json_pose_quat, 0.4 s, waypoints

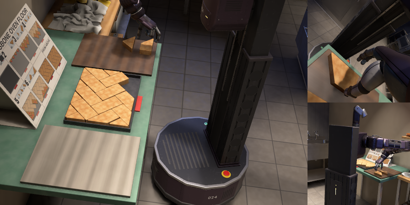R 323 -129 876, 4 10 -99, -96 29 -1, 67, tips 13 0 104, 20 79 105, 5 79 105, -8 34 55, -18 33 50. Base. Camera 673 1426 1876, -19 -73 -65, -98 18 8
{"arm": {"position": [0.323, -0.129, 0.876], "rotation": [0.044, -0.593, 0.803, 0.028], "gripper": 0.067, "thumb": [0.013, 0.000, 0.104], "index": [0.020, 0.079, 0.105], "middle": [0.005, 0.079, 0.105], "ring": [-0.008, 0.034, 0.055], "little": [-0.018, 0.033, 0.050]}, "base": [0.000, 0.000, 0.000]}

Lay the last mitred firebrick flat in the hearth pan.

{"arm": {"position": [0.322, -0.129, 0.877], "index": [0.020, 0.080, 0.105], "middle": [0.006, 0.080, 0.105], "ring": [-0.008, 0.034, 0.054]}, "base": [0.000, -0.008, 0.005]}
